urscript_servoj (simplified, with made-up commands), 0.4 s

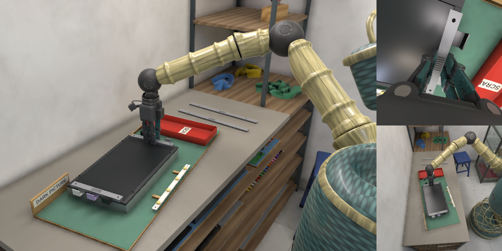R joints 129 25 39 85 -48 -67 22, 848 -178 68, 0 1 -100, 22 -98 -1, 19. Torso joints 435. Camera 29 712 741, 52 -72 -46, -80 -59 1
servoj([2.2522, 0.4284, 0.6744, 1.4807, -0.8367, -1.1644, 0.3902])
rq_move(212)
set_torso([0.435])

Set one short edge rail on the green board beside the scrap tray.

servoj([2.2710, 0.3910, 0.6450, 1.4937, -0.8721, -1.1586, 0.4245])
rq_move(255)
